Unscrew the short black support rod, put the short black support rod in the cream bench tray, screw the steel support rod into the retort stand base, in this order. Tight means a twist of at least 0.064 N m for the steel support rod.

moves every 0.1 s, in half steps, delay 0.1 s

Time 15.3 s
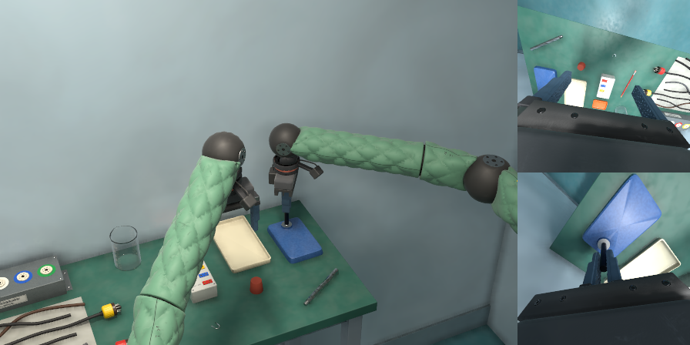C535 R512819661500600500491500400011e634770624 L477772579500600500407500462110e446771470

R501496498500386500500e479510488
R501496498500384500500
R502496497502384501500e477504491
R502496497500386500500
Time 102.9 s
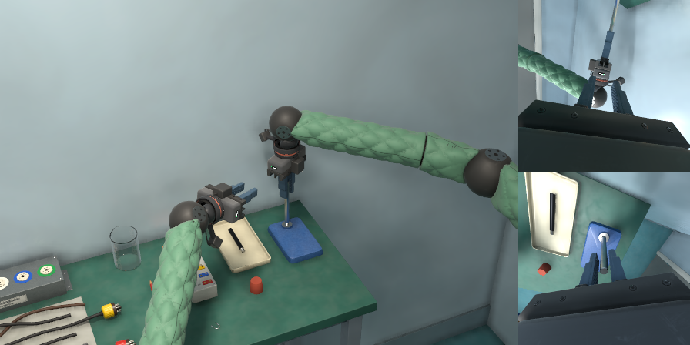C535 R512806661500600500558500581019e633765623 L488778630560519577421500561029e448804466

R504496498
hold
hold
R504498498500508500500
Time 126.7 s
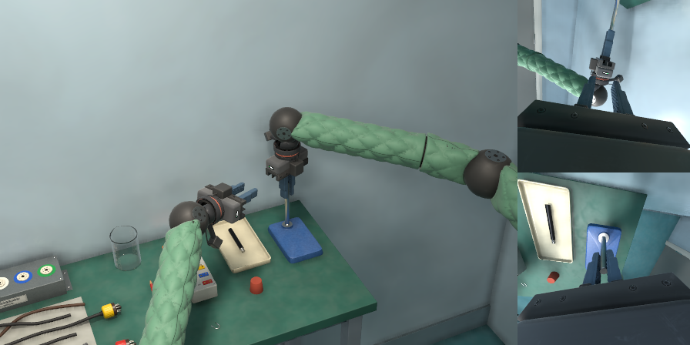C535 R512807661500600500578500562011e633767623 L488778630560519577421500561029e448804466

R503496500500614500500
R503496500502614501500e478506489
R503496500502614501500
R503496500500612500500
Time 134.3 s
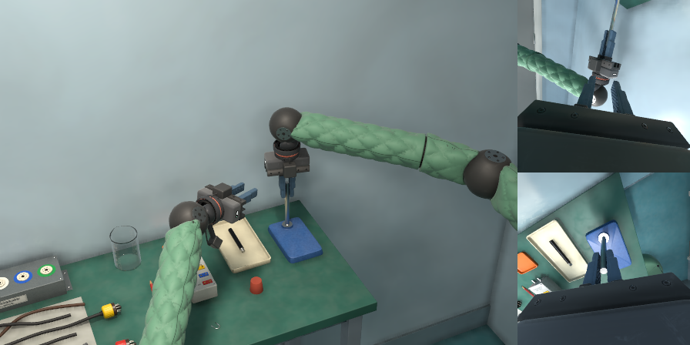C535 R512808661500600500600500507011e633767623 L488778630560519577421500561029e448804466

R503498500500610500500e479504488
R503498500500614500500
R504498498502610501500
R504498498502614501500e480508490
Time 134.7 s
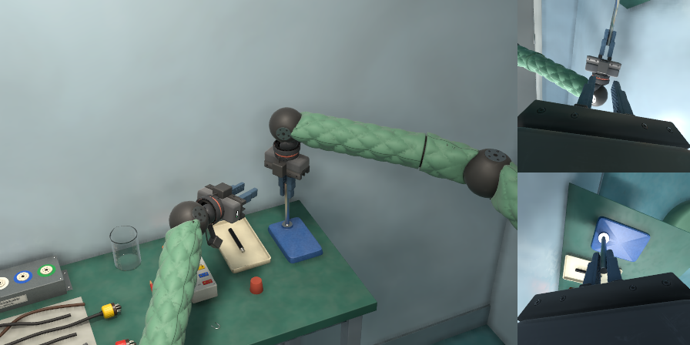C535 R512808661500600500575500434011e633766623 L488778630560519577421500561029e448804466

R503498500499612502500
R504498498499612502500e480506490
R504498498502610501500
R503498500500612500500
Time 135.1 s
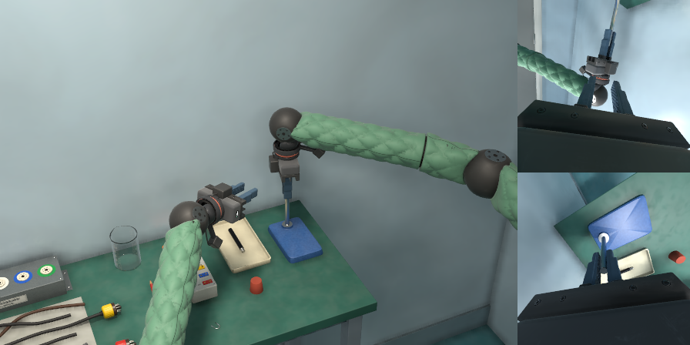C535 R512808661500600500504500400011e633766623 L488778630560519577421500561029e448804466

R504498498500612503500e479506492
R504498498502612501500
R504498498500610500500
R502498497499610502500e478510489
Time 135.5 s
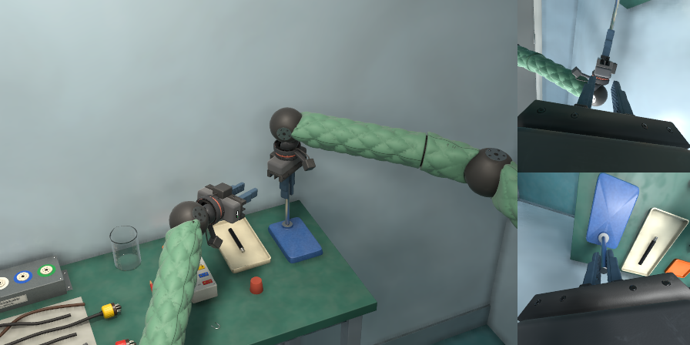C535 R512808661500600500431500428011e633765623 L488778630560519577421500561029e448804466

R502498497499612502500
R502498497500612500500e475502487
R502496497500614500500
R502498497500610503500
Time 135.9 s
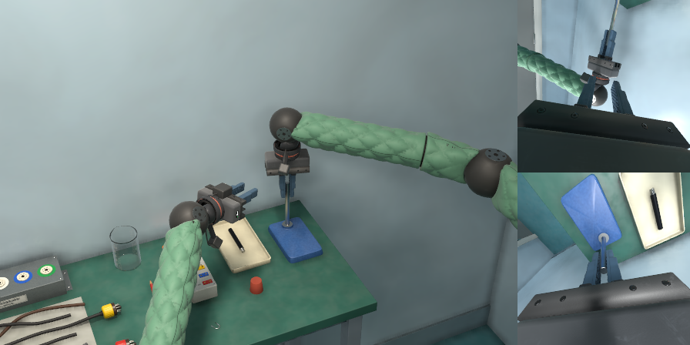C535 R512808661500600500400500500011e633765623 L488778630560519577421500561029e448804466

R502496497499610502500e480512490
R502496497500612500500
R502498497500612500500e479506488
R502498497500612503500
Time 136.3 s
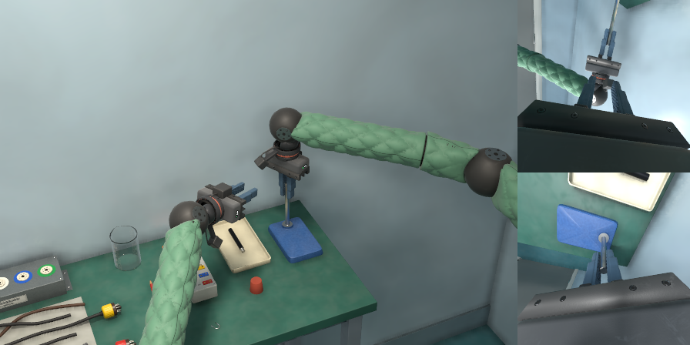C535 R512808661500600500430500571011e633765623 L488778630560519577421500561029e448804466

R502496497502606501500
R501496498500572500500e478508487
hold
hold
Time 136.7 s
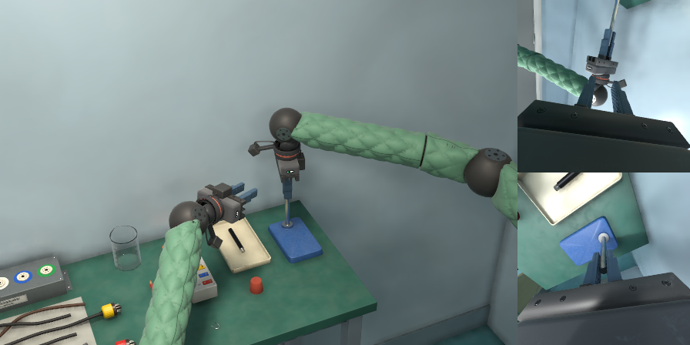C535 R512808661500600500492500600011e633765623 L488778630560519577421500561029e448804466

hold
R502496497502500501510
R502496497502500501508
hold
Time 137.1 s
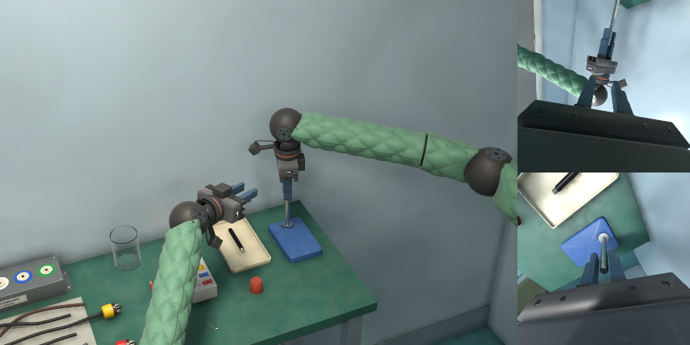C535 R512808661500600501494499600021e634765623 L488778630560519577421500561029e448804466

hold
R503496500499494502500
R503498500500460500500
R503498500500418500500e477512488
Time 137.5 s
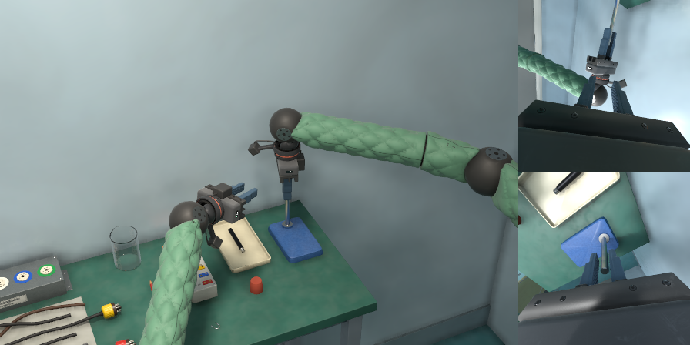C535 R512808661499600500490500599019e634765623 L488778630560519577421500561029e448804466

R504498498500394500500
R504496498500390500500e474508489
R504496498500388500500
R503494500500390500500
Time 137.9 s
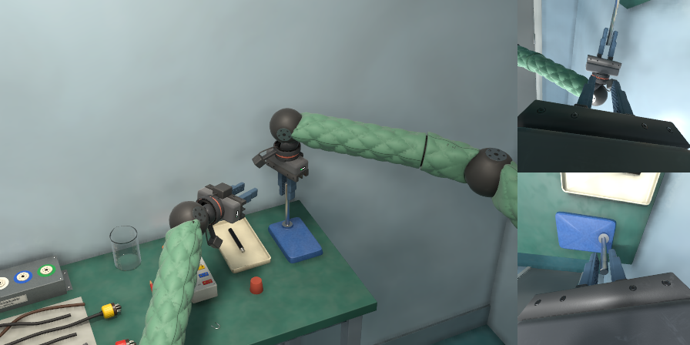C535 R512808661500600500426500567019e634765623 L488778630560519577421500561029e448804466

R503496500500388500500e474508489
R504498498501390498500
R504496498501388498500
R504498498500390500500e478512489
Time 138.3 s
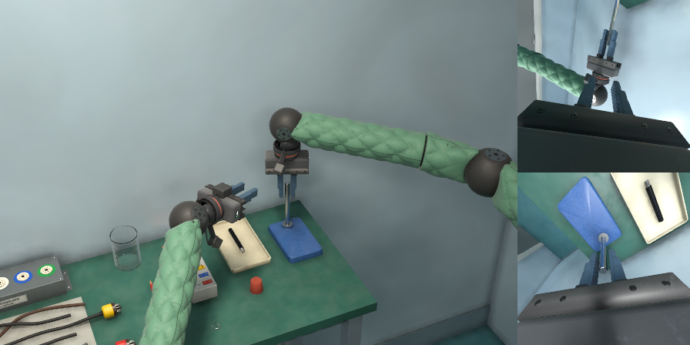C535 R512808661500600500400500493019e634765623 L488778630560519577421500561029e448804466

R503498500500388500500
R503496500500386500500e479508488
R502496497500388500500
R504496498500390500500e477506488
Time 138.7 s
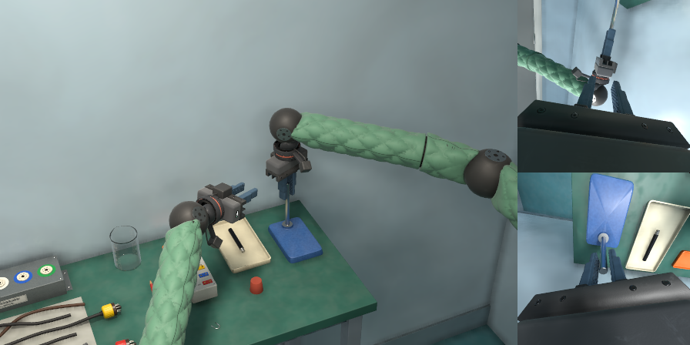C535 R512808661500600500435500424019e633766623 L488778630560519577421500561029e448804466

R504498498500388500500
R503496500502390501500
R504496498502388501500e477508491
R504496498501388498500
